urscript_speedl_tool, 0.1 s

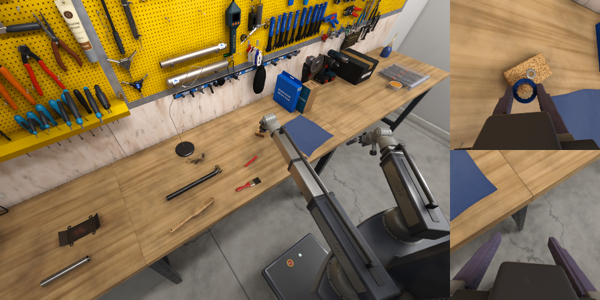R 785 959 818, 7 88 47, 99 -1 -12, 80. L 235 949 947, 3 83 55, 70 -41 58, 37. Camera 1930, -1 78 63, 100 1 0

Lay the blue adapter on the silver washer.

speedl(in_tool([0.000, 0.000, 0.000, 0.00, 0.00, 0.00]), a=5) # right
rq_move(1) # right
speedl(in_tool([0.027, 0.030, 0.023, 0.14, 0.07, 0.67]), a=5) # left
rq_move(255) # left
